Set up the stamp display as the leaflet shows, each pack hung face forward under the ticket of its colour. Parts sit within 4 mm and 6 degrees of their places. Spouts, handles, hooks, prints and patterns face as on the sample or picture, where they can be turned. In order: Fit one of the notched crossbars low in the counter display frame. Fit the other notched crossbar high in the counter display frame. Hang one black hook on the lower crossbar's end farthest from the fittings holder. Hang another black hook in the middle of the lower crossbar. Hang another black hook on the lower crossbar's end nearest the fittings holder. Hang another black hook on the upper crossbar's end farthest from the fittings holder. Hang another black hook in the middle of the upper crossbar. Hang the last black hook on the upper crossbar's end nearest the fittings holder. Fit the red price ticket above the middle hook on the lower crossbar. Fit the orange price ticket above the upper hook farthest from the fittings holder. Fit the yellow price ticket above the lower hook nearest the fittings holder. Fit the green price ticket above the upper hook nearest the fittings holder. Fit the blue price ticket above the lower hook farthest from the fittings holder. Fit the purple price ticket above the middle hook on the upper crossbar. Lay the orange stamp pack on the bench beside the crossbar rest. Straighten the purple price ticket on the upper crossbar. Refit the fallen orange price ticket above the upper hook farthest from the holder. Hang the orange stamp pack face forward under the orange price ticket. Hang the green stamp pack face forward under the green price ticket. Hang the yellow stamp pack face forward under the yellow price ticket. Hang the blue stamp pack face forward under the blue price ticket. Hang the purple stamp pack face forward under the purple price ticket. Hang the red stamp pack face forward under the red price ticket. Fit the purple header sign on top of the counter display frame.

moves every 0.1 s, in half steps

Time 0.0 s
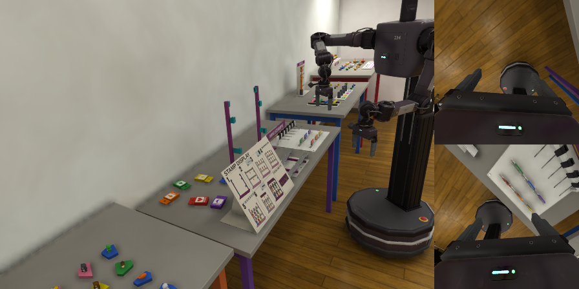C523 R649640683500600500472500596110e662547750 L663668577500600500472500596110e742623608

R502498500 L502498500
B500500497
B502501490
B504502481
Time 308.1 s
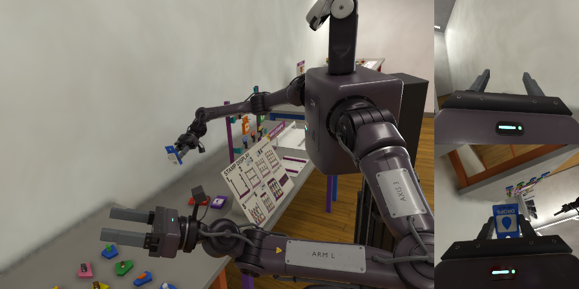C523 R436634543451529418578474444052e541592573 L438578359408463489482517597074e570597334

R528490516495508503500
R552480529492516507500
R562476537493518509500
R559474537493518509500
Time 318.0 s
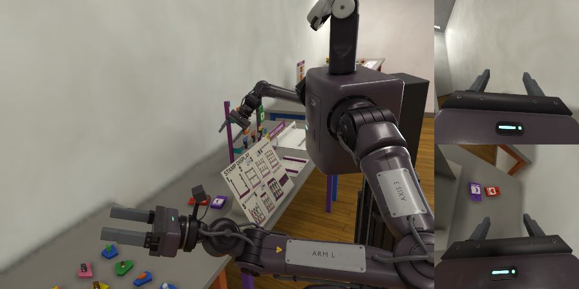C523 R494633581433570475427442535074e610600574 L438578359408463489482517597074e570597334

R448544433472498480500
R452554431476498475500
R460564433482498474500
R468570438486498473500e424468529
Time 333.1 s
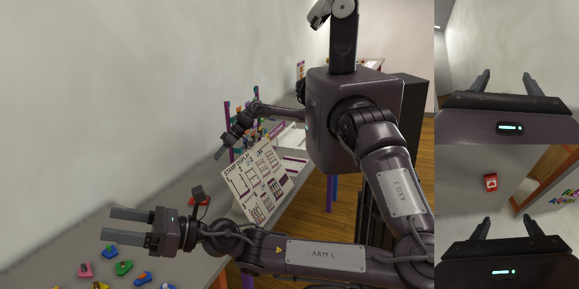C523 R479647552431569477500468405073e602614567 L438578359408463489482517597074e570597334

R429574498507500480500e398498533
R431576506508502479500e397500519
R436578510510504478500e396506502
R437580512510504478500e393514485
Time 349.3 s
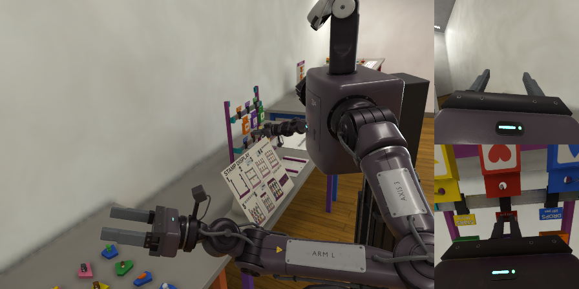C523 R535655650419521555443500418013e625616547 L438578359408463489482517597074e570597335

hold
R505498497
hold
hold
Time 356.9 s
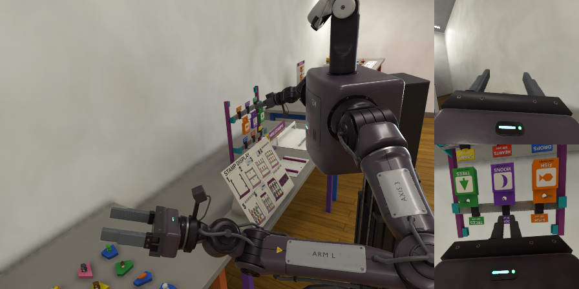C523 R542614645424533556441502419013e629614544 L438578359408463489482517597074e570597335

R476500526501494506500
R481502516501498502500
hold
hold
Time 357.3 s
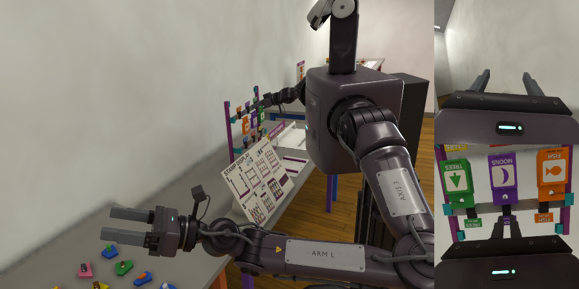C523 R538615649421531553444500417013e627614548 L438578360408463489482517597074e570597335

hold
hold
R486490508
R472480519
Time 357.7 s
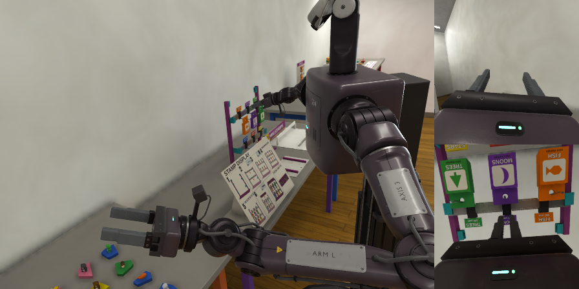C523 R538615649422531554444500417013e626614549 L438578359408463489482517597074e570597335

R472480519
R480486514
R489490509
R493494504
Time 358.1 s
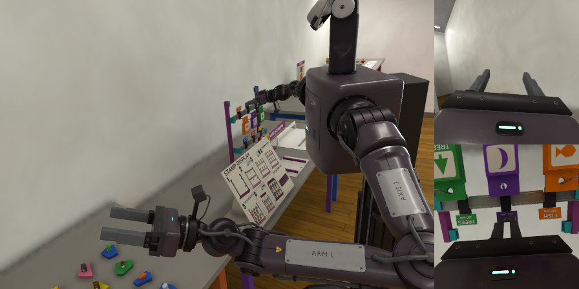C523 R532611653422531554444500417013e624612555 L438578360408463489482517597074e570597335

R497496502
R498498501
hold
hold
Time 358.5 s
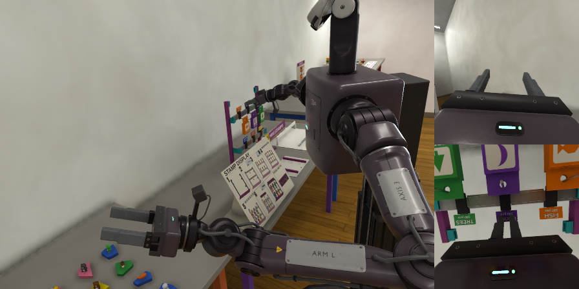C523 R531611653422531554444500417013e623612556 L438578360408463489482517597074e570597334

hold
hold
hold
hold
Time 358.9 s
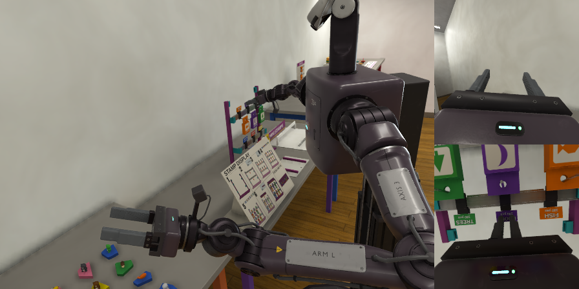C523 R531611653422531554444500417013e623612556 L438578360408463489482517597074e570597335

hold
R503498498
hold
R505498497
hold
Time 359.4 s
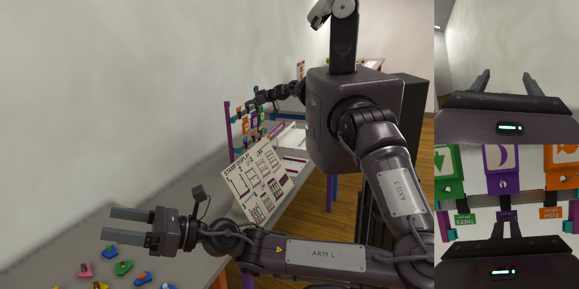C523 R531611653422531554444500417013e623612555 L438578360408463489482517597074e570597335

R505498497
R507498496
R510500494
R515506491
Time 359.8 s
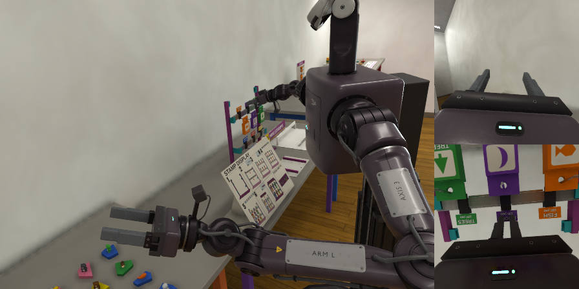C523 R532611653422531554444500417013e624612554 L438578360408463489482517597074e570597335

R520512486
R523514484
R523512484
R515506491
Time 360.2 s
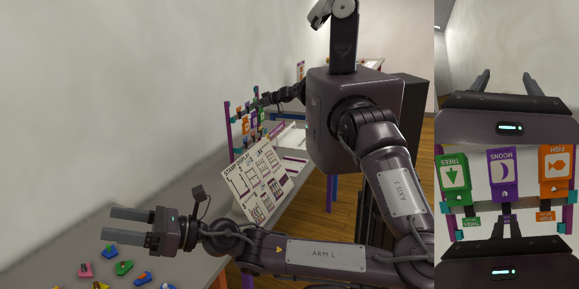C523 R537614649422531554443500418013e626613550 L438578360408463489482517597074e570597335

hold
R502500499
hold
R500498500
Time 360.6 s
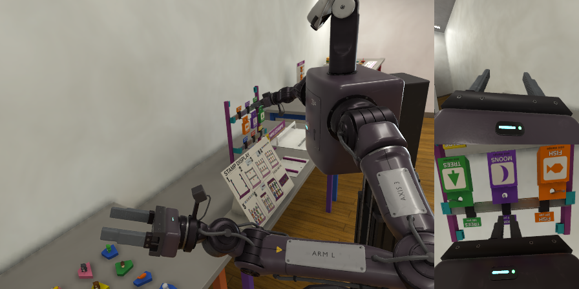C523 R537614649422531554444500417013e627613549 L438578360408463489482517597074e570597335

R491490508
R479484515
R476484514
R484488512
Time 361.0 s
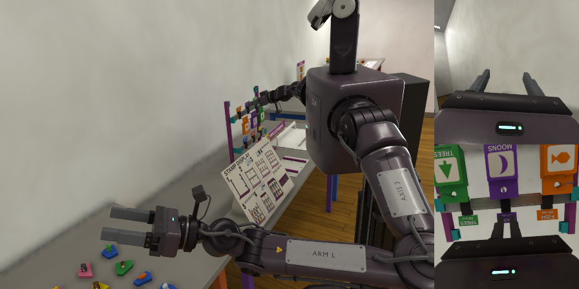C523 R533612652421531554444500417013e625612553 L438578360408463489482517597074e570597335

R491490508
R495494503
R497498502
hold
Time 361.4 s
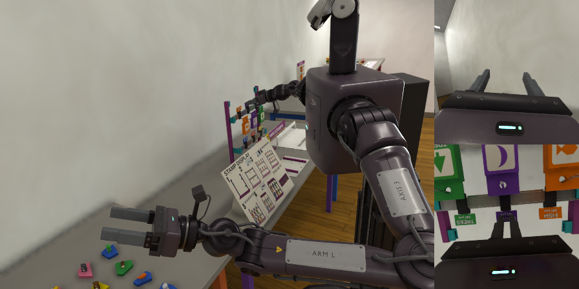C523 R531611653422531554444500417013e624611555 L438578360408463489482517597074e570597335

R500498500
hold
hold
hold
hold
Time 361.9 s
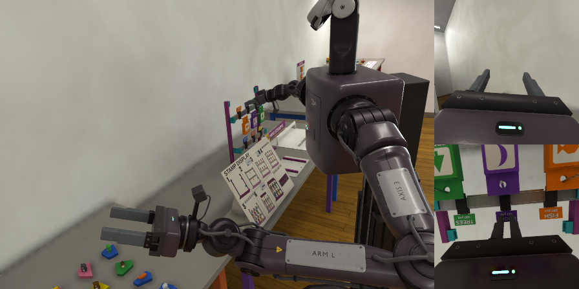C523 R531611653422531554444500417013e623611556 L438578360408463489482517597074e570597335

hold
hold
R503498498
R505498497
hold
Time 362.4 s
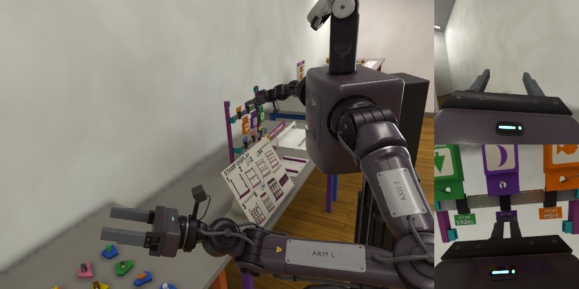C523 R531611653422531554444500417013e624611555 L438578360408463489482517597074e570597335

R505498497
hold
R507498496
R510500494e499506494
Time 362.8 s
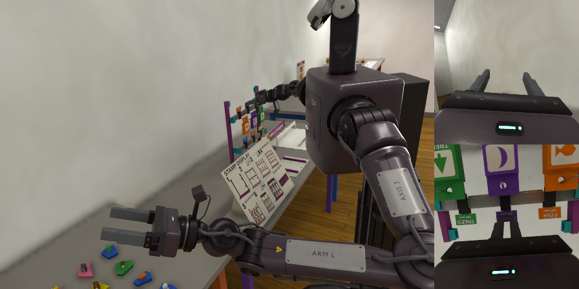C523 R532611652422531554444500417013e624612555 L438578360408463489482517597074e570597335

R515506491
R518512487
R523514484
R523512484
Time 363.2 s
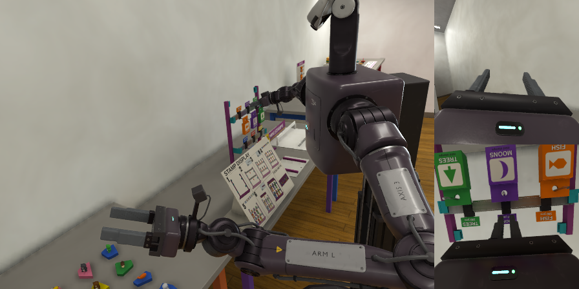C523 R536614650422531554443500418013e625613551 L438578360408463489482517597074e570597335

R515506491
hold
hold
hold
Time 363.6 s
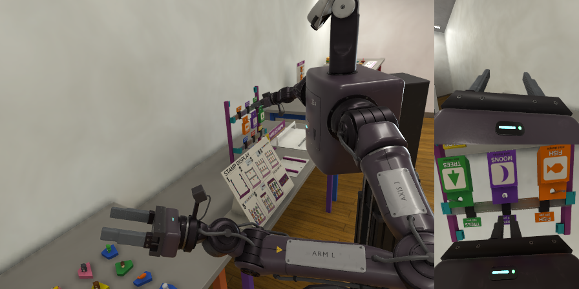C523 R537614649422531554444500417013e626614549 L438578359408463489482517597074e570597335

R483496475
R466494451
R457492440
R454490439
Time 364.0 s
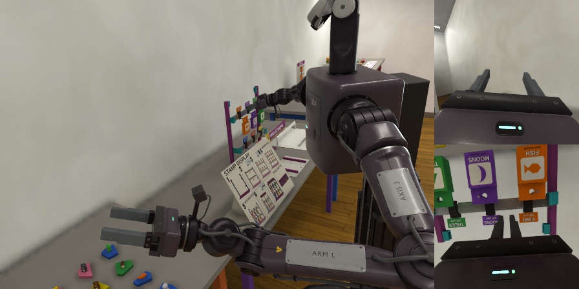C523 R530614641422531554444500417013e626616546 L438578360408463489482517597074e570597335

R453490444
R455492457e485516495
R462490479
R469490500
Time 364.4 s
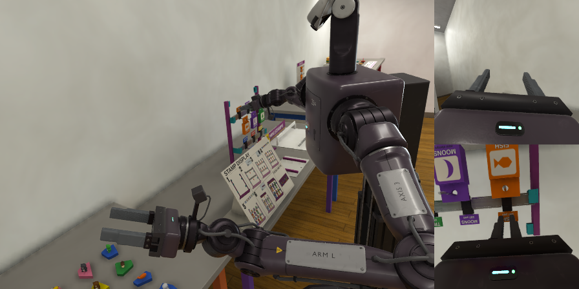C523 R519611632422531554444500417013e623619545 L438578359408463489482517597074e570597334

R481494507
R491498508
R496498505
hold
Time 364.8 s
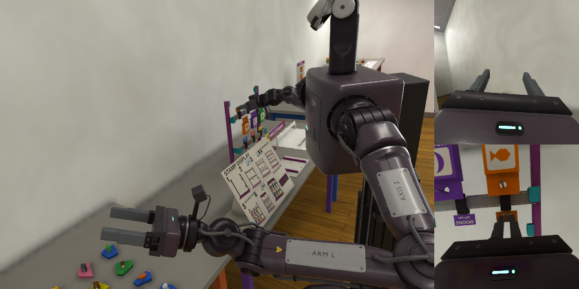C523 R517611633422531554444500417013e622619548 L438578360408463489482517597074e570597334

hold
hold
hold
hold
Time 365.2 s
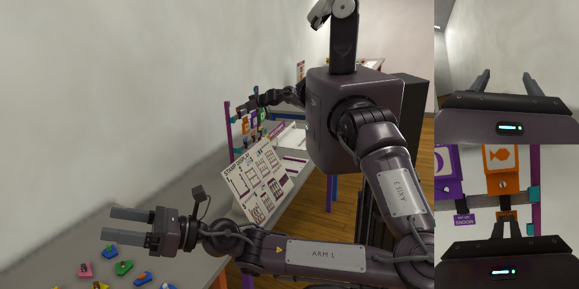C523 R517611633422531554444500417013e622619548 L438578359408463489482517597074e570597334

hold
hold
hold
hold
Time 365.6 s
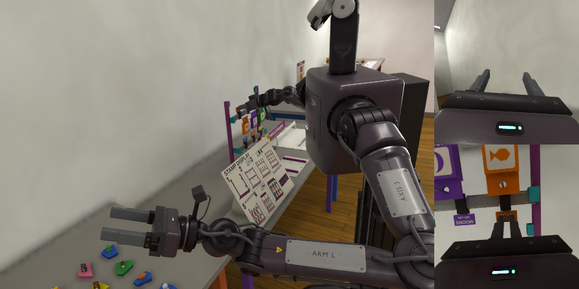C523 R517611633422531554444500417013e622619548 L438578359408463489482517597074e570597334

R504498500
hold
R505500497
hold
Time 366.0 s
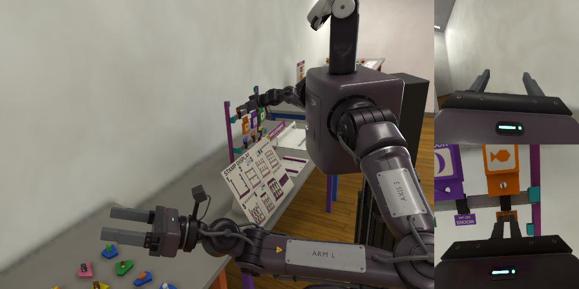C523 R517611633422531554444500417013e622619547 L438578359408463489482517597074e570597334

R507498496
R510498494
R515506491
R521512488
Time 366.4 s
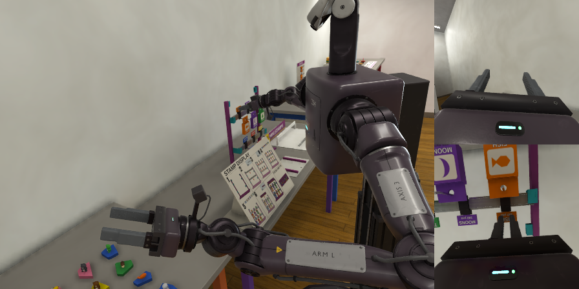C523 R520612631422531554444500417013e623619545 L438578359408463489482517597074e570597334

R524514486
R524512486
R515506491
hold
